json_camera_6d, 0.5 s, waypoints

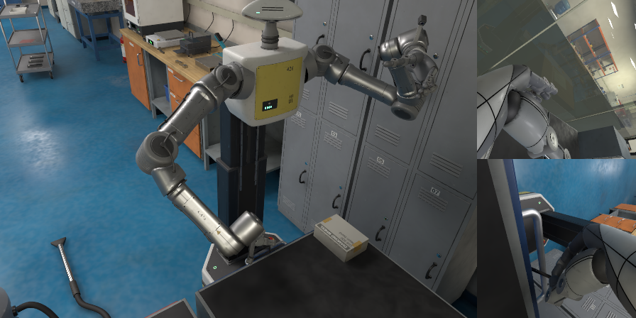R 105 282 1243, 74 35 58, -62 1 78, 0, tips 18 43 123, 20 57 124, 7 48 69, -11 46 61. L 449 -227 984, -79 36 -49, -58 -68 44, 104, tips 9 10 133, 25 -112 135, 7 -113 135, -11 -113 131. Camera 1042, 1 -84 -55
{"right": {"position": [0.105, 0.282, 1.243], "rotation": [-0.267, 0.937, -0.226, -0.623, 0.012, 0.782], "gripper": 0.000, "thumb": [0.018, 0.043, 0.123], "index": [0.020, 0.057, 0.124], "middle": [0.007, 0.048, 0.069], "ring": [-0.011, 0.046, 0.061]}, "left": {"position": [0.449, -0.227, 0.984], "rotation": [0.171, -0.638, -0.751, -0.584, -0.679, 0.444], "gripper": 0.104, "thumb": [0.009, 0.010, 0.133], "index": [0.025, -0.112, 0.135], "middle": [0.007, -0.113, 0.135], "ring": [-0.011, -0.113, 0.131]}}

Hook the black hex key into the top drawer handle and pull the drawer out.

{"right": {"position": [0.101, 0.279, 1.249], "rotation": [-0.265, 0.938, -0.225, -0.621, 0.013, 0.784], "gripper": 0.000, "thumb": [0.018, 0.054, 0.118], "index": [0.021, 0.050, 0.119], "middle": [0.007, 0.048, 0.068], "ring": [-0.011, 0.047, 0.060]}, "left": {"position": [0.448, -0.227, 0.984], "rotation": [0.171, -0.639, -0.750, -0.584, -0.679, 0.445], "gripper": 0.104, "thumb": [0.009, 0.010, 0.133], "index": [0.025, -0.112, 0.135], "middle": [0.007, -0.113, 0.135], "ring": [-0.011, -0.113, 0.131]}}
